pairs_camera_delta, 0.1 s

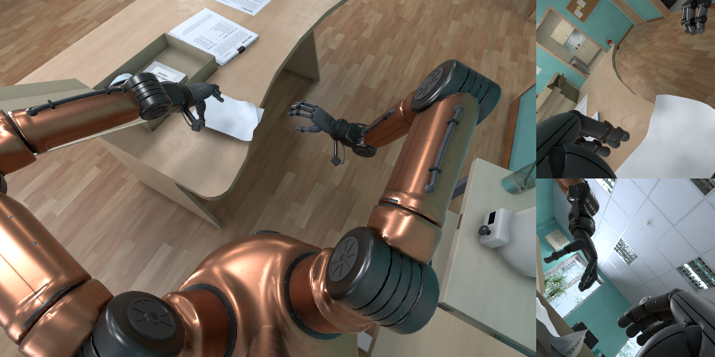R 81 -172 746, -81 -10 57, -43 -55 -71, 50, tips 13 8 105, 17 70 105, 3 71 106, -10 71 102. L -156 -189 691, 8 29 95, -49 84 -22, 79, tips 12 7 104, 18 -82 106, 4 -86 105, -11 -86 102. Camera 1401, 0 -44 -90

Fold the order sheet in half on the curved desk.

R: position x=-8 y=+1 z=+1 rotation rx=+3.0 ry=+2.2 rz=+1.1 grip=-9 thumb thumb_x=+0 thumb_y=+4 thumb_z=+0 index index_x=+0 index_y=-5 index_z=+0 middle middle_x=+0 middle_y=-5 middle_z=+0 ring ring_x=+0 ring_y=-5 ring_z=+0 | L: position x=-1 y=+2 z=+8 rotation rx=-1.0 ry=+0.7 rz=+3.6 grip=-1 thumb thumb_x=+0 thumb_y=+0 thumb_z=+0 index index_x=+1 index_y=-2 index_z=+0 middle middle_x=+0 middle_y=+0 middle_z=+0 ring ring_x=+0 ring_y=+0 ring_z=+0
